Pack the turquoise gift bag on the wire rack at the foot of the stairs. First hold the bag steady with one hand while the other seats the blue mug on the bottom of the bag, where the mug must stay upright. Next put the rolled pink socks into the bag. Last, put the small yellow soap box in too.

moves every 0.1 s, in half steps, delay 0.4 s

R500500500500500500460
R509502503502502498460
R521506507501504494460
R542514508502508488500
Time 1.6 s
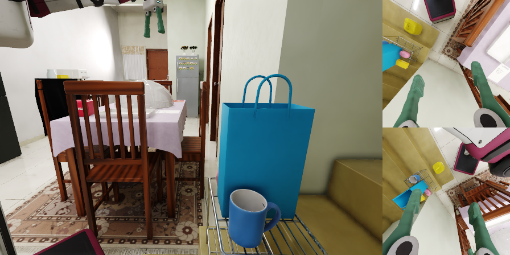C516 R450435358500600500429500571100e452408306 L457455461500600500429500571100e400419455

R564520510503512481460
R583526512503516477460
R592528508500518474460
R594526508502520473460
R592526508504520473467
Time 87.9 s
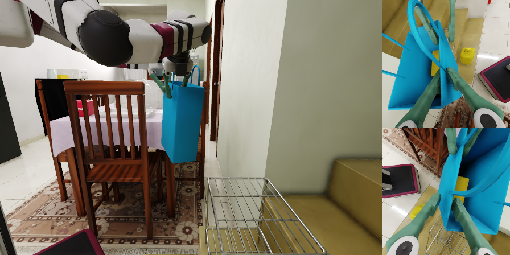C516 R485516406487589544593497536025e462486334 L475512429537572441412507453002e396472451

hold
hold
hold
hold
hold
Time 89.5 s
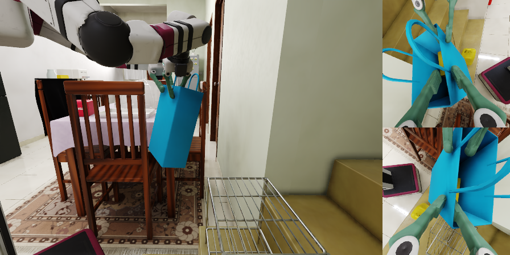C516 R484517406486589542593498536003e462486334 L475512429538571440412507453024e395473451

L493452507
R502492498500502500500 L487446520500498500500
R506488497498506500500 L481456535500496500500
R511484494496514501500 L476478552500492498500
R519480491492520501500 L470508567500488498500
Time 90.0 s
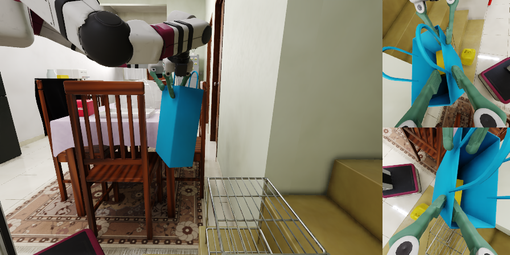C516 R485516406486589543593497536002e462486334 L475509429538571440412507453024e395473451

R522474486490526500500 L463530574502484498500
R526476486488530500500 L455542576504482497500
R528482484488532500500 L450548572504484499500
R526486484490532500500 L449546564504486499500
R528486482490532500500 L455538549504488499500
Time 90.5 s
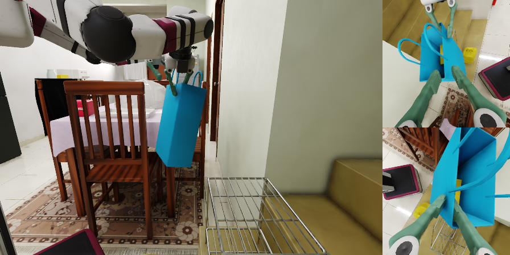C516 R488514405489591541596499526002e464483334 L470501441542571443415508447024e390476457

R528488482490532500500 L467526533504492501500
R528490482490534498500 L480514517502496502500
R528490482490534498500 L491508507
R528490482490532498500
R526492484491532495500
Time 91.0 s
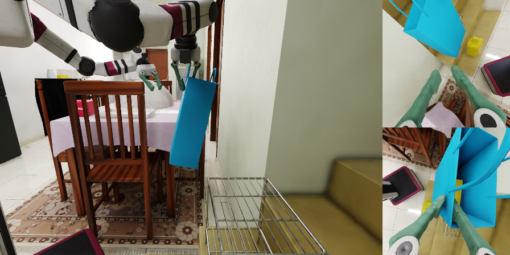C516 R496510400501595530600502493002e468478335 L456514460551572453425512435024e375490463

R524492484491534495500
R524494482491534495500 L496504503
R526496482493532495500
R526496482493532493500
R523496480493534493500
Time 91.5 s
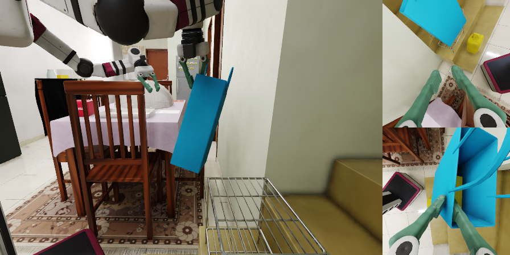C516 R503509395509597521594499465002e470476336 L455514461551574455425512435024e374490463

R523496480493534493500
R523498480493532493500
R521500481493532493500
R521502479495534493500
R521502479495534491500
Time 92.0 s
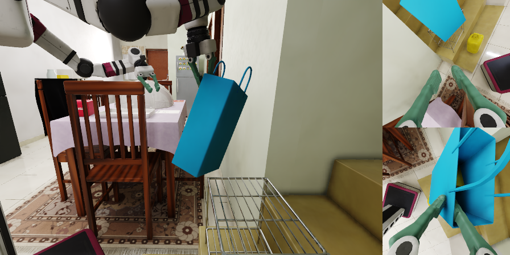C516 R511509389519598510577492437003e471474336 L455514461550574456425512435024e374490463

R521502479495532491500
R521502479495532491500
R521504479497532490500 L496504503
R519506479497532490500
R517508479496532488500
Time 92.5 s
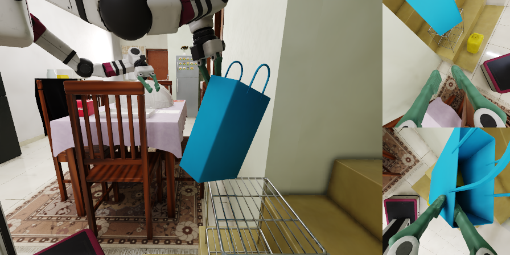C516 R518510383527596499552484416003e471474337 L455514461550574456425512435024e374490463

R517508477496532488500
R517510477496532488500
R517514479496530488500 L496504503497500496500
R512512484497524490500
R506508489497516492500
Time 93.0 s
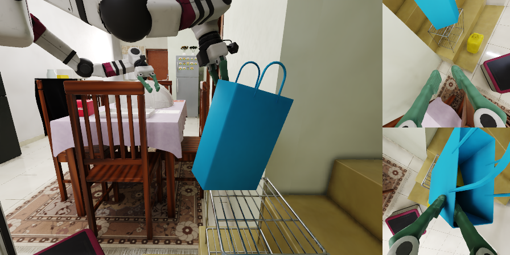C516 R524513377533594487522479405003e471475337 L455514461550574456425512435024e374490463

R503504495497508496500
R500498500498504498500
hold
hold
hold
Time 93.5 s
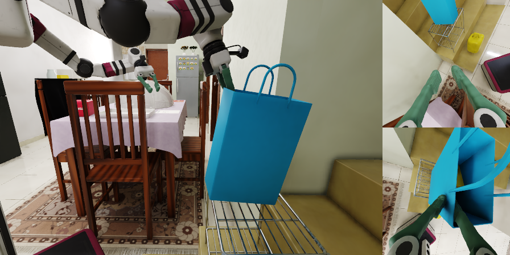C516 R529518371537590477496477403003e470477338 L455514461551574456425512435024e374490463

R496496503
R496496503496500499500
R495494505
hold
hold
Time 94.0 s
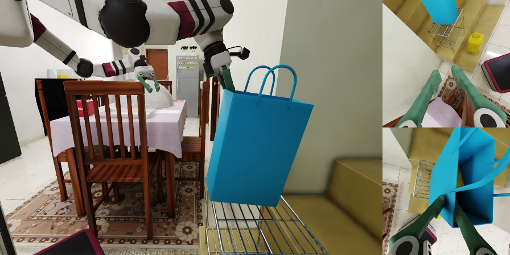C516 R529518371537590477495477403003e470477339 L455514461551574456425512435024e374490463

hold
R497498496499502496500 L504494497497502496500
R498502490501502492500 L513482494497504494500
R497508480500504488500 L526462484499506492500
R496512472502508486500 L537448474503508491500
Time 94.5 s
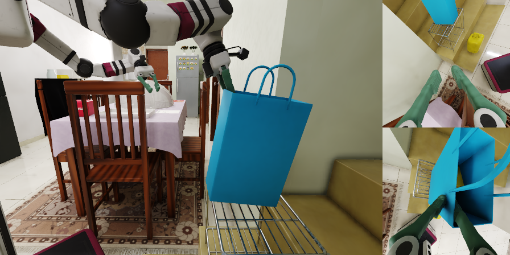C516 R529518371537590476494476403003e470477339 L455514461551574456425512435024e374490463

R496516472502508488500 L541440465504510489500
R497516480503504491500 L541434463504510489500
R497514492501502494500 L539434462505512491500
R497510509 L537436462505512491500
R497510519 L533438463505510491500
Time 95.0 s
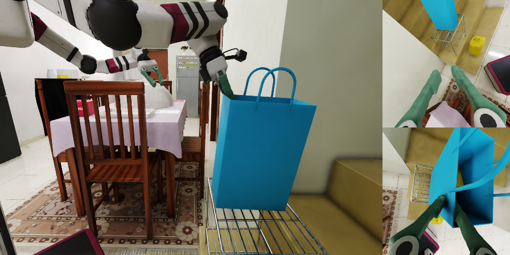C516 R529522366545586477487480403003e466479332 L463504456552571454422518440024e381484462

R497508523 L527444464505510491500
R499508520 L520458471503508493500
R499508520 L511472480501506496500
R498506516 L505486491
R500504510
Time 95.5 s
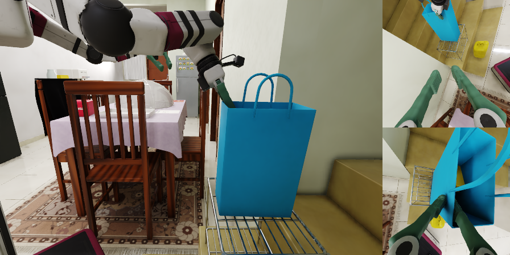C516 R529525367547585477486481403002e465481332 L473488447553570452418526448024e389475460

R499504506
hold
hold
hold
hold
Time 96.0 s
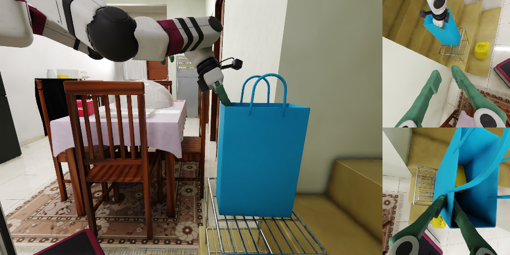C516 R529526371547585477486481403002e465483337 L475483443553569450417529452024e393470459

hold
L502504502
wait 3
R500504500502502500522
hold
hold
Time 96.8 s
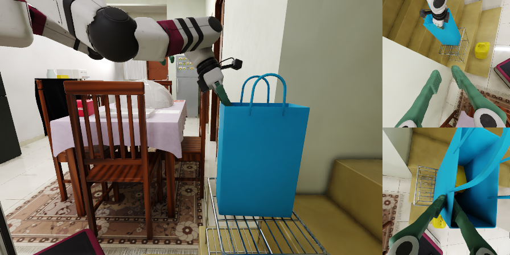C516 R529526371547585477486481403002e465484337 L475484443553569450417529452024e393471459

hold
hold
hold
R498500498
hold
R500494500
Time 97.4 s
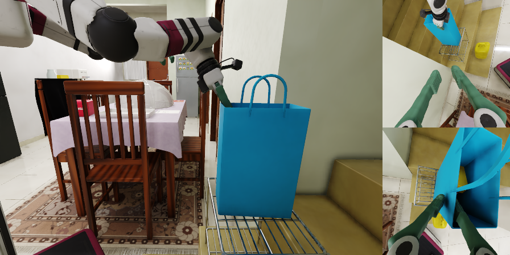C516 R529527372547585477486482403013e465484337 L475484443553569450417529452024e393471459

R500484502
R501468504
R501450506500498500500
R499440508501498494500
R499438506502496486500
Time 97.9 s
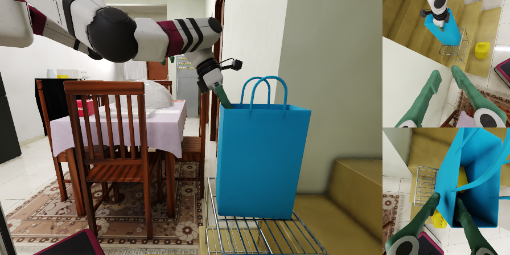C516 R529527371547585477485482403028e465484337 L475484443553569450417529452024e393471459

R491442505503494479500
R476450504504492475500
R459458498505492477500
R440468493503494481500
R438478491504496485500
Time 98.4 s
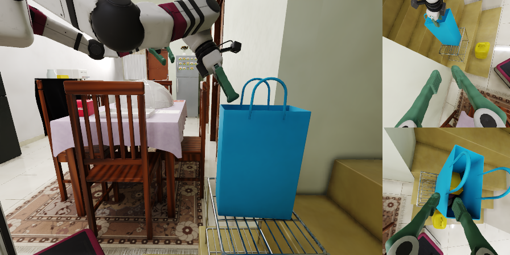C516 R529513373552583479487484402028e468479335 L475484443553569450417529452024e393471459

R452486493502498490500
R473494496
R490500500
hold
R500500500500500500500
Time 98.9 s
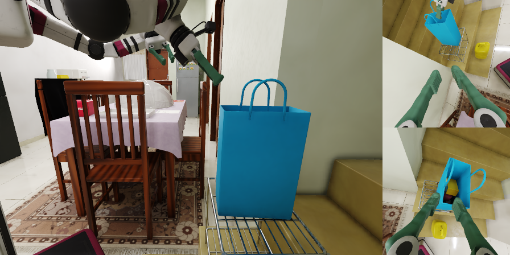C516 R517503372569571486491490401028e464477323 L475484443553569450417529452024e393470459

hold
hold
hold
hold
R504500497
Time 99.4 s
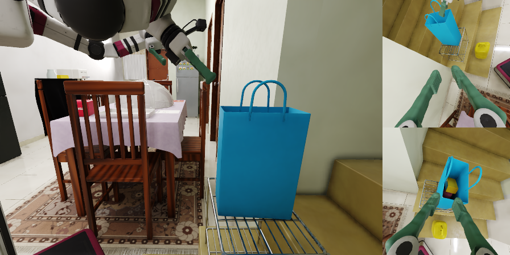C516 R513502372570570487491491401028e463477322 L475484443553569450417529452024e393471459

hold
hold
hold
hold
hold
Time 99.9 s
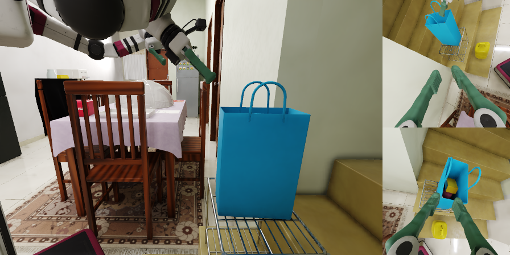C516 R513502372570570487490491401028e463476321 L475484443553569450417529452024e393471459

hold
hold
hold
hold
hold
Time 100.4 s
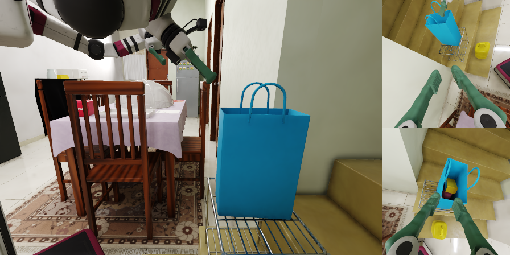C516 R513502372570570487490491401028e463476321 L475484443553569450417529452024e393471459

hold
hold
hold
hold
hold
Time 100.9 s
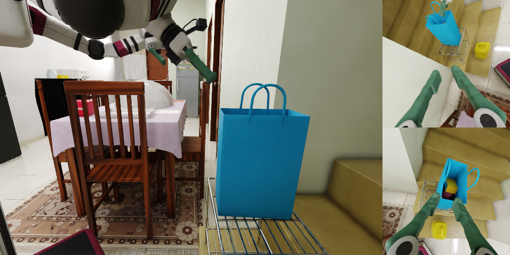C516 R513502372570570487490491401028e463476321 L475484443553569450417529452024e393471459

hold
hold
hold
hold
hold
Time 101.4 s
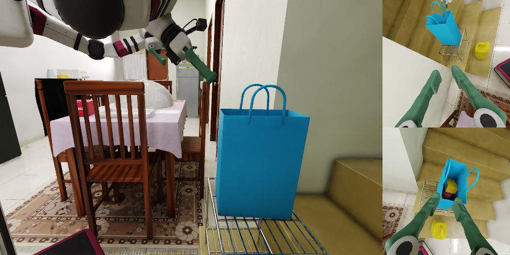C516 R513502372570570487490491401028e463476321 L475484443553569450417529452024e393471459

done
